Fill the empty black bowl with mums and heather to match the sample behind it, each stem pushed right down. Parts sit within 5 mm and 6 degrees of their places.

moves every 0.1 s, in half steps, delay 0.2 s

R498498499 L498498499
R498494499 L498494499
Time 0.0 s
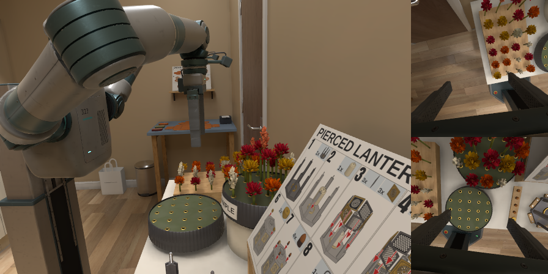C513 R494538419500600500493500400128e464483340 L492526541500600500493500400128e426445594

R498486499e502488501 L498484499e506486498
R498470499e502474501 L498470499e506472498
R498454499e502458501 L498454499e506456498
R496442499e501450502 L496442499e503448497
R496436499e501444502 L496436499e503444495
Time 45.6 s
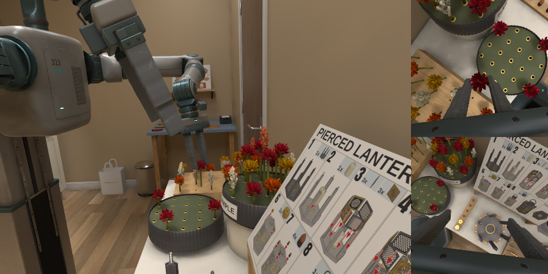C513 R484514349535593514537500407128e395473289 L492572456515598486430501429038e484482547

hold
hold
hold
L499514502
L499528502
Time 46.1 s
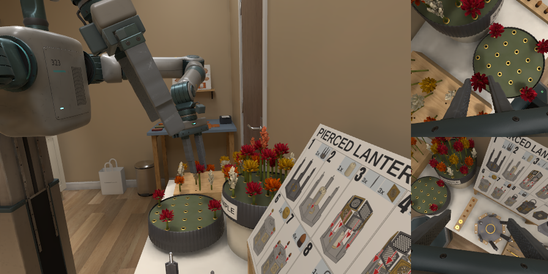C513 R483514349535593514537500407128e395474289 L491574454515598486430500429038e485483545

L497538503
L499538502
L499548502
L499556502
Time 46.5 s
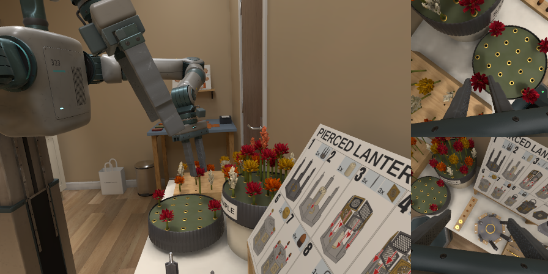C513 R483514349535593514537500407128e395474289 L491577454515598486430500429038e485486544

L499556502
L499548502
L499530502
Le500506494
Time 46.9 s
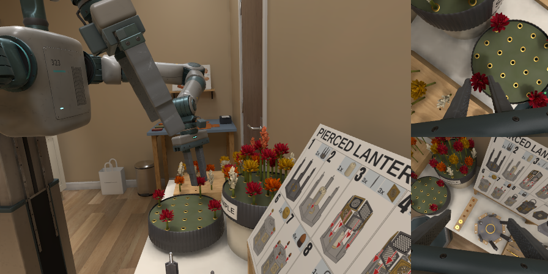C513 R483514349535593514537500407128e395474289 L491585454515598486430500429038e485493544

hold
hold
hold
hold
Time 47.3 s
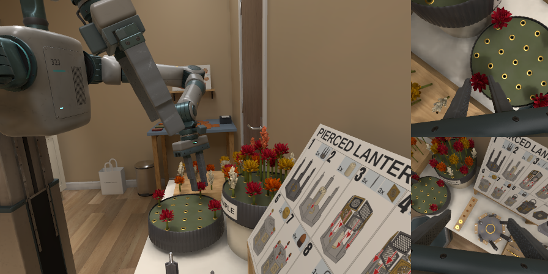C513 R483514349535593514537500407128e395473289 L491590454515598486430500429038e484495543

L499500502500500500511
hold
hold
L496498501
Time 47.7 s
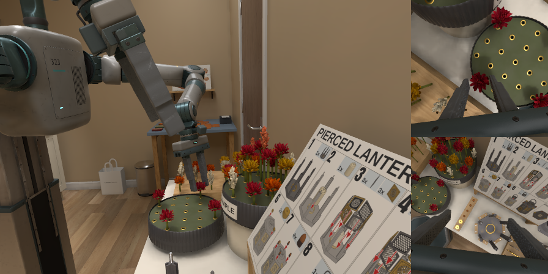C513 R483514349535593514537500407128e395473289 L491590454515598486430500429049e485495543

L496484501
L496462501
L497430503
L497404505500498500500
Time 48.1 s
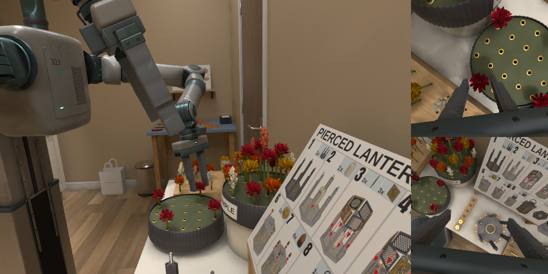C513 R484514349535593514537500407128e395473289 L491589454515598486430500429049e485495543

L489402513500492500500e500434515
L477424528500480500500e496450522
L464458542500470500504e492476529
L456488550500462500500e490504530
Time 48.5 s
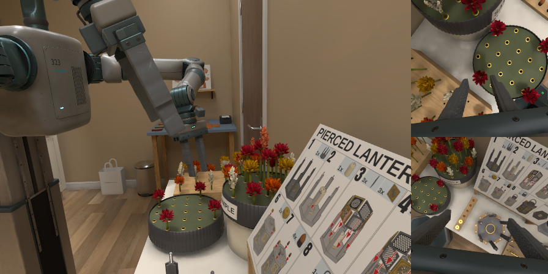C513 R483514349535593514537500407128e395473289 L490575455516598486432501427049e485486545

L453508553500458500500e490518530
L453518553500458500500e490526530
L453520553500458500500e489530526
L451522554500458500500e488532524
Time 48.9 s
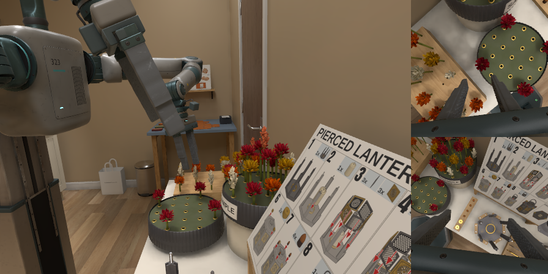C513 R483514349535593514537500407128e395473289 L483573463519598490449500414053e483484550

L451522554500460500500
L455520553500460500500
L459518547500464500500
L467514539500472500500
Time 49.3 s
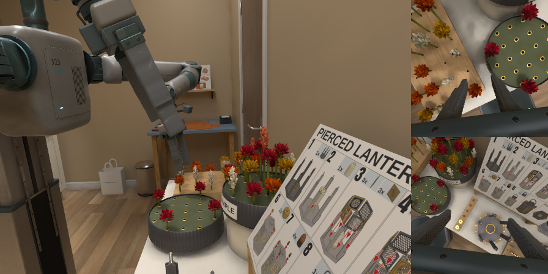C513 R483514349535593514537500407128e395473289 L475576471521598494472500404053e481489555

L477510528500480500500
hold
hold
hold
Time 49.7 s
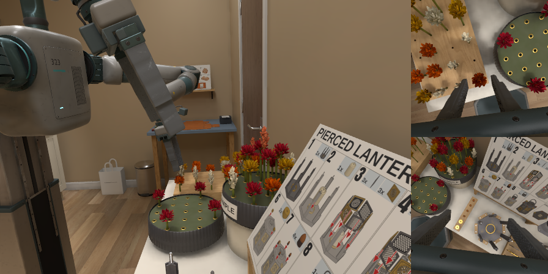C513 R483514349535593514537500407128e395473289 L470579477521598497488500401053e479494558

hold
L497520503
L495542504
L495558504e496536499
L497560503
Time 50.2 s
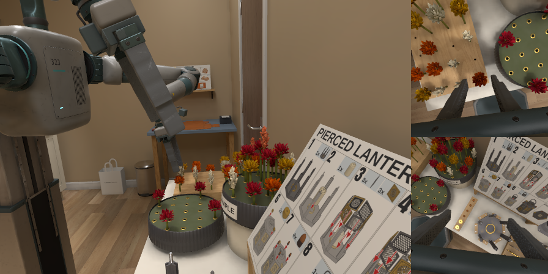C513 R483514349535593514537500407128e395473289 L470580477521598498489500401053e479495559

L497552503
L497542503
L497526503
hold
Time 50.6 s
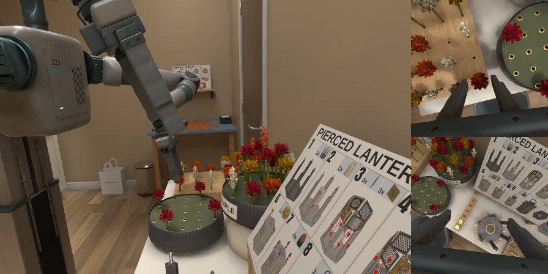C513 R484514349535593514537500407128e395473289 L470590478521598498489500401053e478502558

hold
L498500501500500500481
L498498501
hold
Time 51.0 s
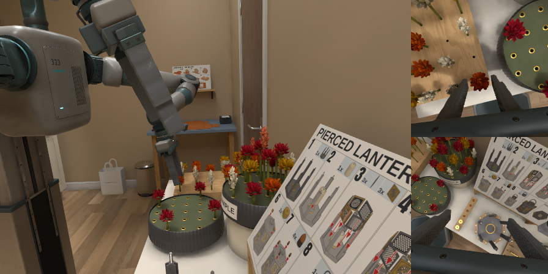C513 R483514349535593514537500407128e395473289 L470593478521598498488500401050e477504558

hold
L499494502498500501493
L499472502
L498442501498500501504
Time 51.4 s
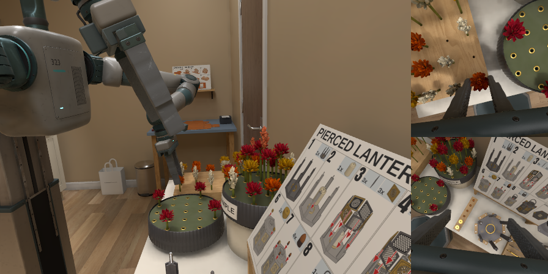C513 R484514349535593514537500407128e395473289 L470593478521598498489501401039e477504558

L498408501e511434501
L498388494e515418494
L503396466
L507420431
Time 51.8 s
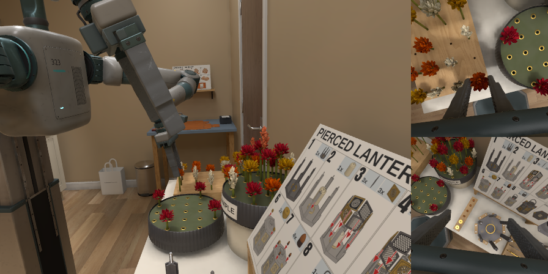C513 R484514349535593514537500407128e395473289 L470585478521598497488500401039e478499559

L512454399
L516478381e540492372
L517494370e534502365
L516500368e526502361
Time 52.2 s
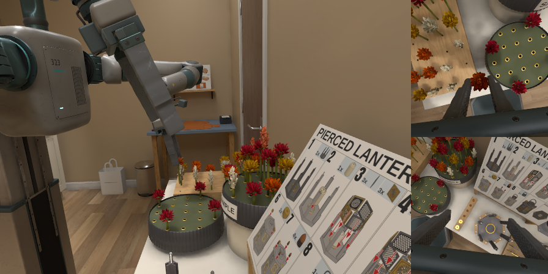C513 R483514349535593514537500407128e395474289 L471570466521598498489500401039e483489549

L516502366499502498500
L516502368
L516502366
L516502368
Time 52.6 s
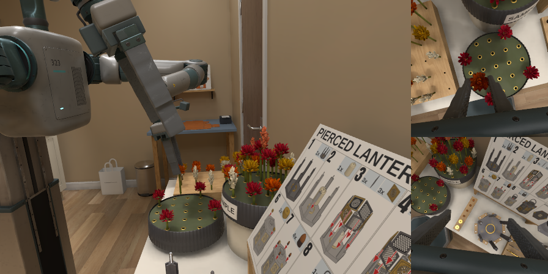C513 R483514349535593514537500407128e395474289 L475571443521598498488501401039e489489526

L515502371
L515502379e487506391
L512502399e487502410
L509500424
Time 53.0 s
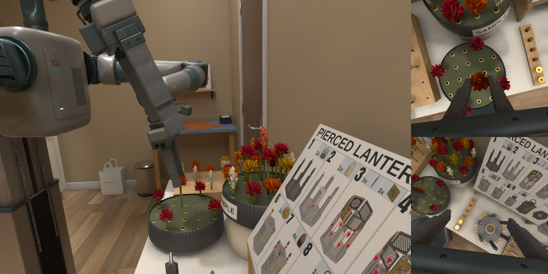C513 R484514349535593514537500407128e396474289 L478571420521598499488501401039e489491504

L504500457
L503498480
hold
L501498502498500501500
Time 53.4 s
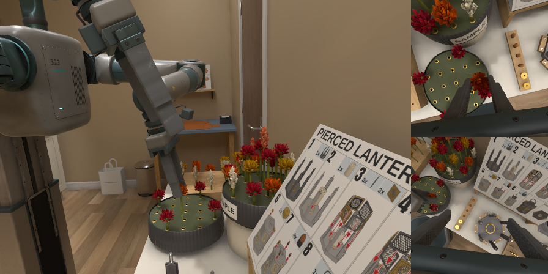C513 R483514349535593514537500407128e396473289 L479572408521598498488501401039e487492491

L499498502
hold
L496506501
L495522504
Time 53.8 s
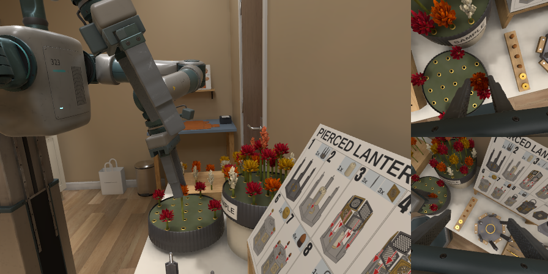C513 R484514349535593514537500407128e396473289 L480572408521598497488500401039e487492491

L495534504
L497538503
L499542502
L499552502
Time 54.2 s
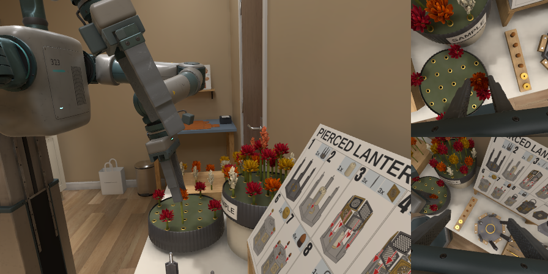C513 R483514349535593514537500407128e396473289 L479575408521598497488500401039e486494490

L497556503
L499552502
L497540503
hold
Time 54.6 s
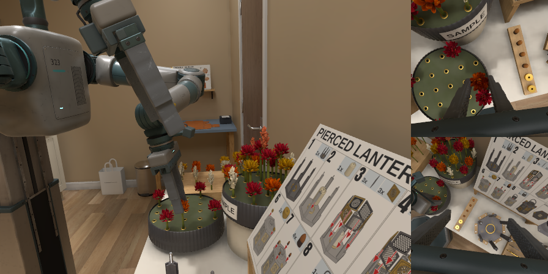C513 R483514349535593514537500407128e396473289 L479584408521598498488500401039e485500490

hold
hold
hold
hold
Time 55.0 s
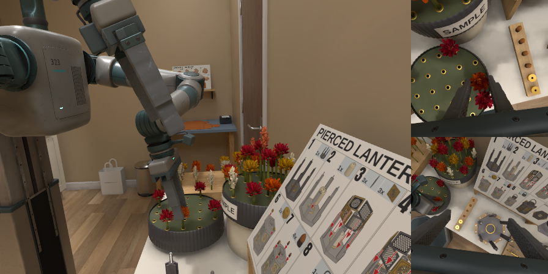C513 R483514349535593514537500407128e396473289 L479588408521598497488500401039e485503490

L499502502500500500511
hold
hold
hold
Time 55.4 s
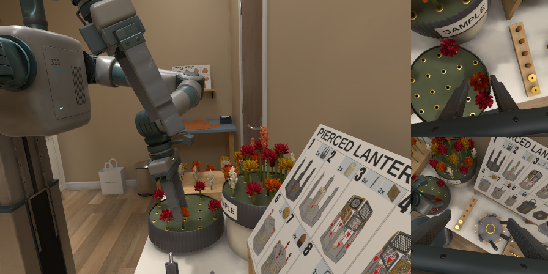C513 R483514349535593514537500407128e396473289 L479588408521598497488500401050e485503490

L499492502e501490498
L499470504500502500500e505478503
L499446511e509464510
L499424532500508500500e516450533
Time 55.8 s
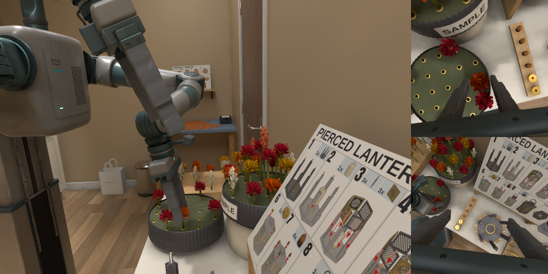C513 R483514349535593514537500407128e396473289 L479588408521598497488500401050e485503490

L502418558500514500500e520444563
L503438589500524500500e521450594
L506468613500528500504e517464616
L506492627501532502500
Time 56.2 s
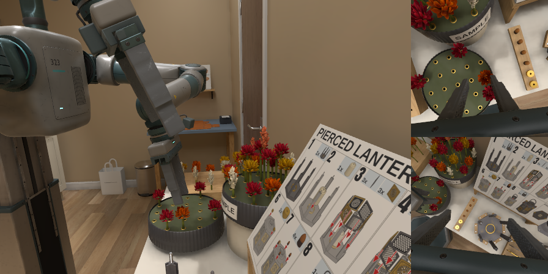C513 R483514349535593514537500407128e396473289 L480576413521598496482500402050e487495495

L505502632501534502500
L505504632501534502500
L504504630502534499500
L505504632502534499500e477482642
